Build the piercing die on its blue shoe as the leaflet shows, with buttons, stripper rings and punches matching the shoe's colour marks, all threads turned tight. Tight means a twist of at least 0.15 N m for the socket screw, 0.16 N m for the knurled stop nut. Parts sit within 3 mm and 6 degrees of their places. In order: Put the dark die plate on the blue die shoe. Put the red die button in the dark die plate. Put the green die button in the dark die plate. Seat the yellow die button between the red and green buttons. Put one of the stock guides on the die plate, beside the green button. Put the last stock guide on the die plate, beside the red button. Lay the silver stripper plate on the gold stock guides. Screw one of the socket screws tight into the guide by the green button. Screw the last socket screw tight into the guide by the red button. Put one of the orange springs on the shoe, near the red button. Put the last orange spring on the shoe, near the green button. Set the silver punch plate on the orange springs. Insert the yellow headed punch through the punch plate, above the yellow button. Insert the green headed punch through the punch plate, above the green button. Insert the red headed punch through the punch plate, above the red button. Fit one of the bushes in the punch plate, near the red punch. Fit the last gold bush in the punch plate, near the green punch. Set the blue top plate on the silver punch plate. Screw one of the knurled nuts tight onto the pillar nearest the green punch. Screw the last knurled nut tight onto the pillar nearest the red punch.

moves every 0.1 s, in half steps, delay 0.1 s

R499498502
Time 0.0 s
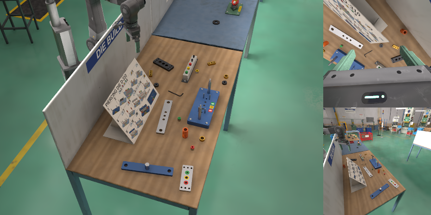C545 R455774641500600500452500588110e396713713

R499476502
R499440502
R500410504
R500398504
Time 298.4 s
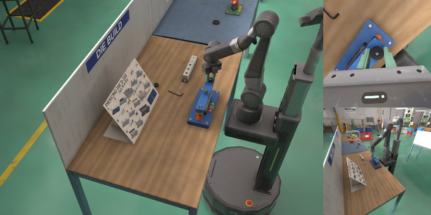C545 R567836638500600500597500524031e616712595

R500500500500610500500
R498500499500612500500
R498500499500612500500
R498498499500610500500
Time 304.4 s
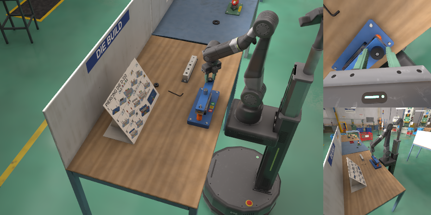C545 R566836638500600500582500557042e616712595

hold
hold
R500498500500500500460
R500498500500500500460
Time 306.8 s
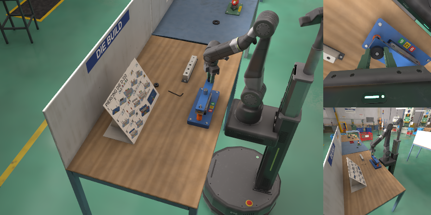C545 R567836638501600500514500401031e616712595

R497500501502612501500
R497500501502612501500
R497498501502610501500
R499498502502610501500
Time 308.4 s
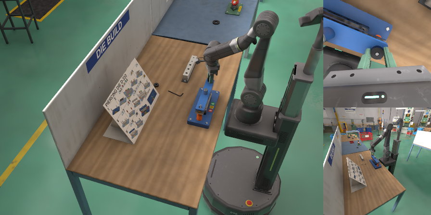C545 R567836638500600500497500600031e616712595

hold
hold
R500498500501500498500
hold
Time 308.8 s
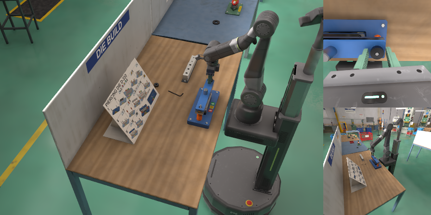C545 R567836638500600500525500597042e616712595

R500500500500492500500
R500500500500454500500
R501500498500412500500
R501500498500394500500
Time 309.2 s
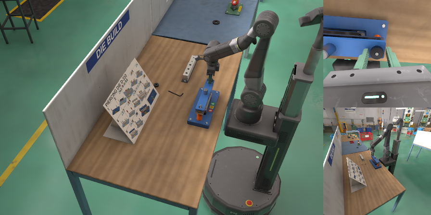C545 R566836638500600500510500599042e616712595

R500500500500390500500
R500500500500388500500
R500500500500390500500
R502500501498390499500
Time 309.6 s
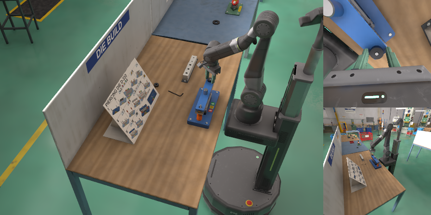C545 R566836638500600501434500575042e616712594

R501500498498390499500
R500500500500390500500
R500498500500388500500
R500498500500388500500
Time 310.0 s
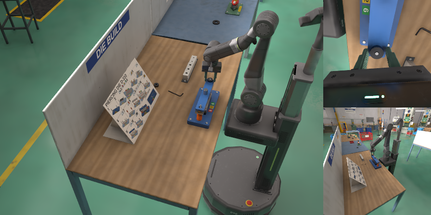C545 R567836638500600500400500502042e616712595

R500500500500390500500
R501500498500390500500
R501500498500390500500
R500500500500390500500
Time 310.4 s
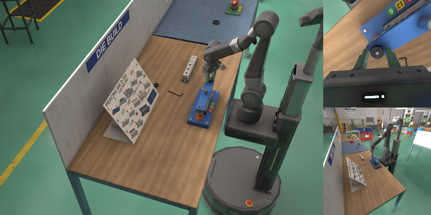C545 R567836638500600500440500420042e616712594

R500500500501390498500
R500500500501390498500
R500500500500390500500
R500500500500388500500
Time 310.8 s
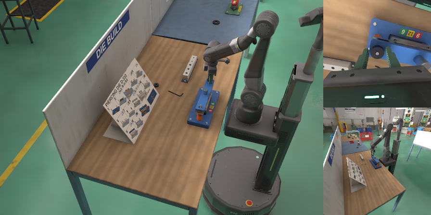C545 R567836638500600500509500400042e616712595

R500498500500388500500
R501498498500390500500
R500500500500390500500
R500500500500390500500
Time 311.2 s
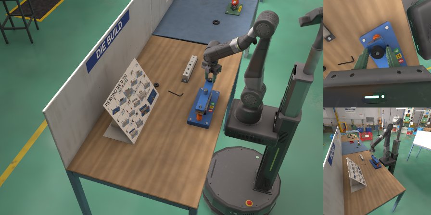C545 R567836638500600500580500440042e616712594

R500500500500390500500
R501500498500390500500
R500500500500390500500
R498500499500388500500
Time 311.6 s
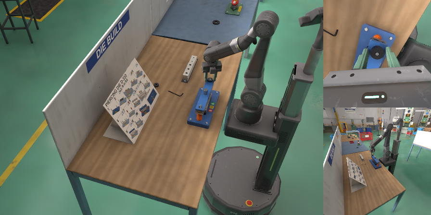C545 R567836638500600500598500519042e616712594

R498500499500396500500
R500498500500436500500
R500498500500478500500
R501500498
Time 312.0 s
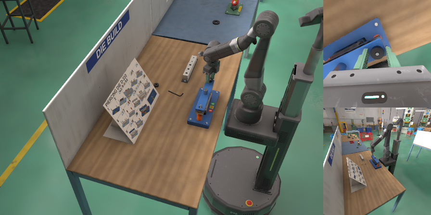C545 R567836638500600500562500578042e616712594

R501500498500500500460
R500500500500500500460
R500500500500502500460
hold
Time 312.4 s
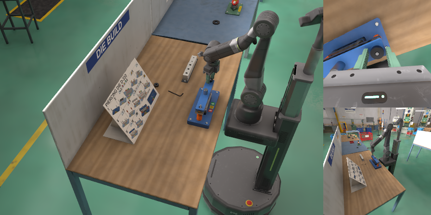C545 R567836638500600500562500578034e616712594

R500500500500500500490
R500500500500500500490
R500500500500508500490
R500500500500546500500
R500500500500586500500
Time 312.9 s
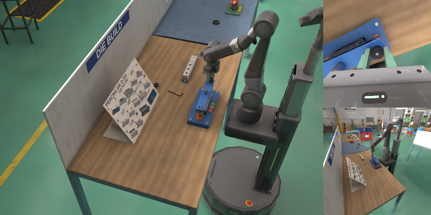C545 R567836638500600500564500577031e616712595

R500500500500604500500
R500500500500608500500
R500500500500608500500
R500500500500608500500
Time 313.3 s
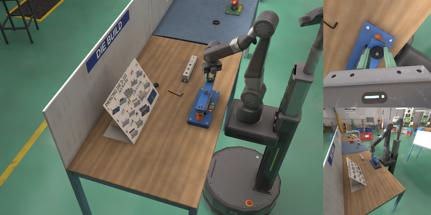C545 R567836638500600500599500515031e616712595

R498498499500608500500
R498498499500608500500
R498498499500610500500
R498498499500610500500
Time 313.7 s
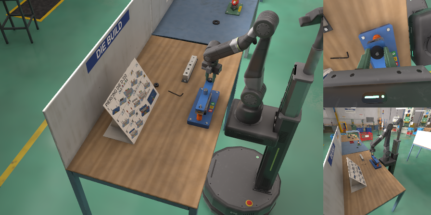C545 R567836638500600500572500431031e616712595

R498498499500608500500
R497498501500608500500
R497498501500610500500
R500500500500610500500
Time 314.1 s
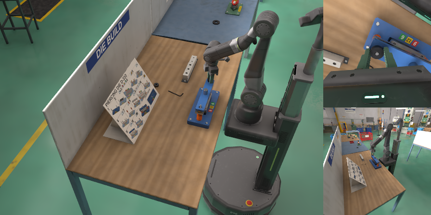C545 R567836638500600500499500400032e616712595

R500500500500610500500
R500500500500604500500
R500500500500566500500
R500500500500526500500
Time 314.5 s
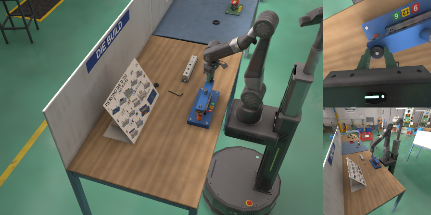C545 R566836638500600500435500424032e616712595

hold
hold
R501500498500500500513
hold
hold
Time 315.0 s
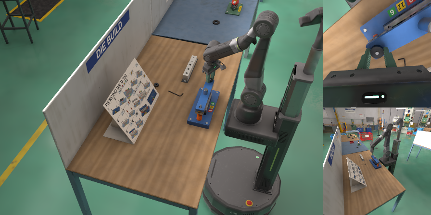C545 R566836638500600500427500431031e616712595

hold
R500494500
R500474500
R497458501500498500506
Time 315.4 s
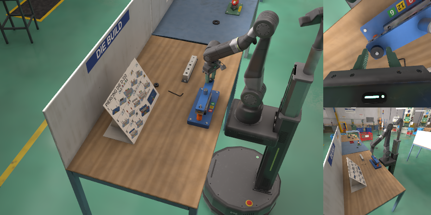C545 R567836638500600500427500431044e616712594

R481464505500488500500
R461482512500476500500
R446504518500468500500
R441518519500466500500
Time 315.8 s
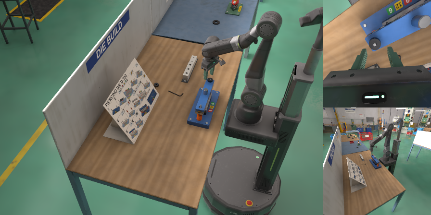C545 R562829639500600500434500425050e618712593

R441524519500464500500
R444526519500464500500
R444526519502464501500
R442526518502464501500
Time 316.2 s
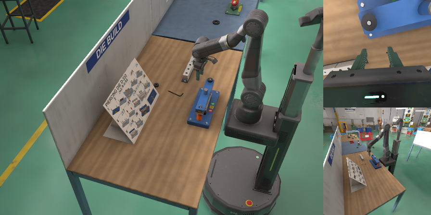C545 R548834644500600500460500409050e600715602

R442524518500464500500
R444524519500464500500
R444524519500464500500
R444524519499464502500
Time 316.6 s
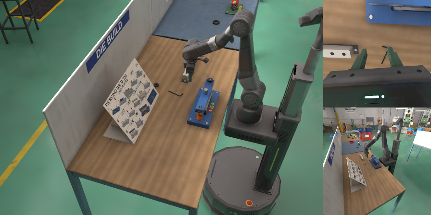C545 R537839648501600500483500401050e590718606

R444524519499464502500
R444526519502464501500
R445526517502464501500
R445524517500464500500
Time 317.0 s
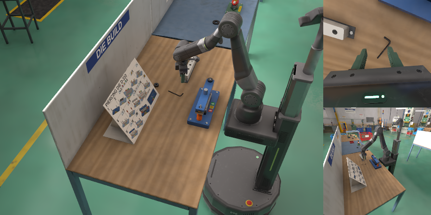C545 R524845652501600500511500401050e577723611

R444522519500464500500
R444524519501464503500
R445524517501464503500
R445524517500464500500
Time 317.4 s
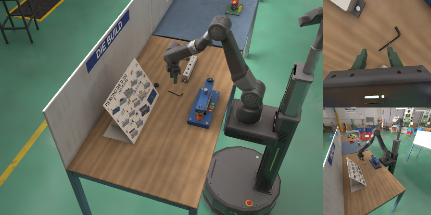C545 R511851656500600500538500407050e566730615

R444524519500464500500
R444524519500466500500
R444524519500466500500
R445524517501464503500
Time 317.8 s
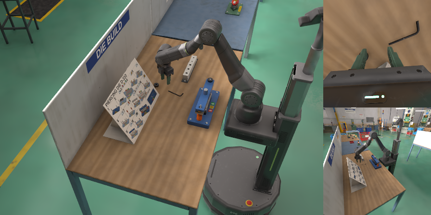C545 R497857661501600500564499423050e553740620

R452522516501468503500
R461518512500474500500
R470516508500480500500
R478514506502486501500
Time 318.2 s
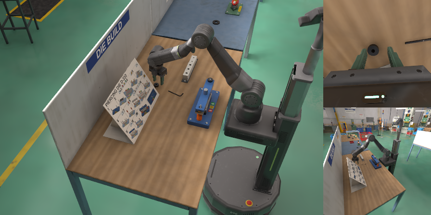C545 R487861664501600500578499438050e547746622

hold
hold
R501498498499500502500
hold
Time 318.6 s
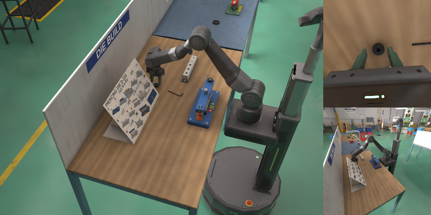C545 R484863665500600501582500443050e545749622

hold
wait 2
R503498499
R503496499
R503496499
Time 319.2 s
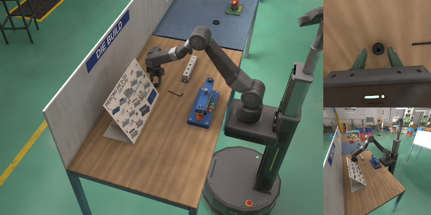C545 R484863665500600500582500443050e545749622

hold
hold
R504514498
R505526496
R502526497
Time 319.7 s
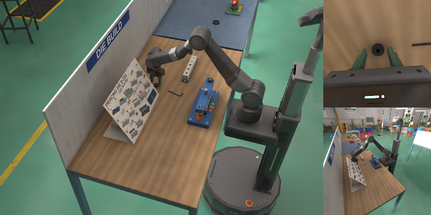C545 R485865664500600500582500443050e545749623

R501514498
R501506498
hold
hold
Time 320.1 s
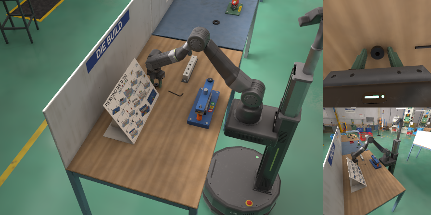C545 R485869664500600500582500443050e544751623

R503498499
R503498499500500500460
R503498499500500500460
R501498498500500500460
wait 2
R503498499500500500467
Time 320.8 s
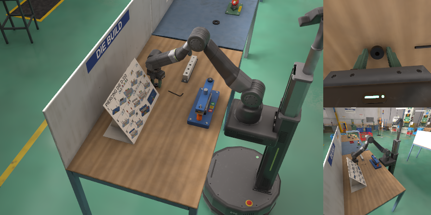C545 R485868664500600500582500443031e544751623

R503496499
R501486498
R501470498
R508442491500496500500
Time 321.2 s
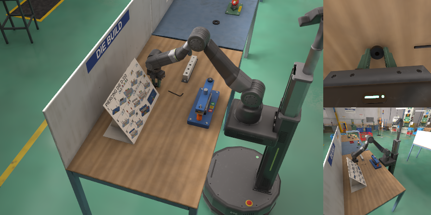C545 R485867664500600500582500443031e545749622

R515416481500492500500
R523404472500488500500
R529406466500484500500
R536418456500478500500
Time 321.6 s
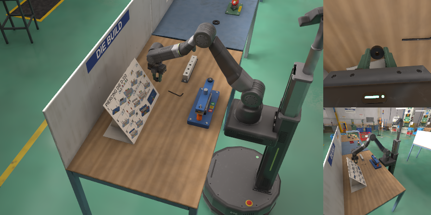C545 R487852661500600500585500448031e552741618

R543436444500474500500
R553460431501470498500
R559478423501466498500
R563486421498462499500
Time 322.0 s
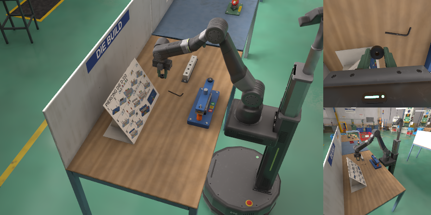C545 R498837646500600501595500468031e568727607

R563486421498462499500
R563486421500464500500
R563486421500464500500
R563486421498464499500
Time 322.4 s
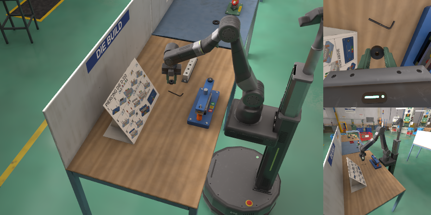C545 R512835629500600501600500496031e582720599

R563488421498464499500
R563488421498462499500
R563486421500462500500
R563486421500464500500
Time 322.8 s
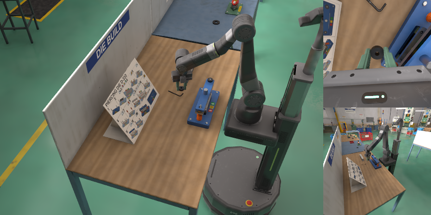C545 R524832614500600501598500521031e593716594

R563486421498464499500
R563488421498464499500
R559488423498464499500
R552492433498468499500
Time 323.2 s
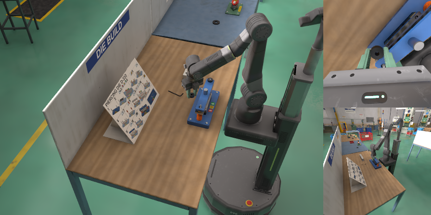C545 R539830594500600501587500550031e613713591

R542498446498474499500
R530508464498484499500
R515514481498492499500
R505512491
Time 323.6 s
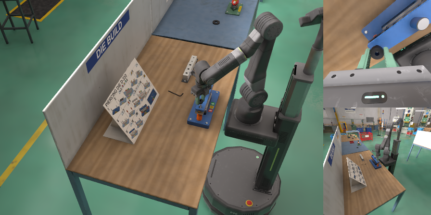C545 R547830584500600500577500564031e618712591

hold
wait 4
R499500502
hold
R499500502
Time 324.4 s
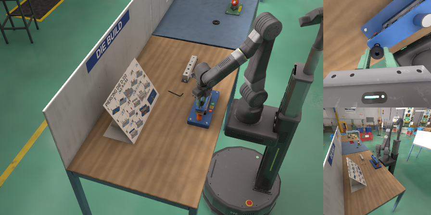C545 R547831583500600500576500564031e617712591

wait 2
R500500500
R500504500
R500506500
R500508500
